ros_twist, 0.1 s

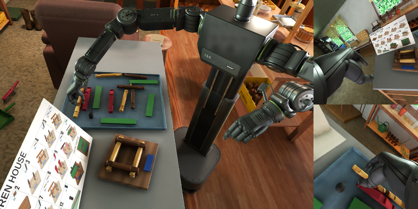R 617 -448 89, -6 27 -96, 73 -64 -23, 15, tips 12 20 105, 13 59 105, 5 37 62, -8 34 55, -18 33 50. L 509 219 375, 19 -21 -96, -91 32 -25, 18, tips 13 -18 104, 13 -61 105, 5 -37 62, -8 -34 56, -18 -33 50. Base. Camera 960 242 861, -57 -39 -72, -64 76 11

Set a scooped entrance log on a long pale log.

right_twist: {linear: {x: -0.006, y: -0.039, z: -0.046}, angular: {x: 0.06, y: 0.01, z: -0.09}}
right_gripper: {position: 0.015}
right_thumb: {thumb_x: 0.000, thumb_y: 0.000, thumb_z: 0.000}
right_index: {index_x: 0.000, index_y: 0.000, index_z: 0.000}
right_middle: {middle_x: 0.000, middle_y: 0.000, middle_z: 0.000}
right_ring: {ring_x: 0.000, ring_y: 0.000, ring_z: 0.000}
right_little: {little_x: 0.000, little_y: 0.000, little_z: 0.000}
left_twist: {linear: {x: 0.000, y: 0.000, z: 0.000}, angular: {x: 0.00, y: 0.00, z: 0.00}}
left_gripper: {position: 0.018}
left_thumb: {thumb_x: 0.000, thumb_y: 0.000, thumb_z: 0.000}
left_index: {index_x: 0.000, index_y: 0.000, index_z: 0.000}
left_middle: {middle_x: 0.000, middle_y: 0.000, middle_z: 0.000}
left_ring: {ring_x: 0.000, ring_y: 0.000, ring_z: 0.000}
left_little: {little_x: 0.000, little_y: 0.000, little_z: 0.000}
cmd_vel: {linear: {x: 0.000, y: 0.000}, angular: {z: 0.00}}
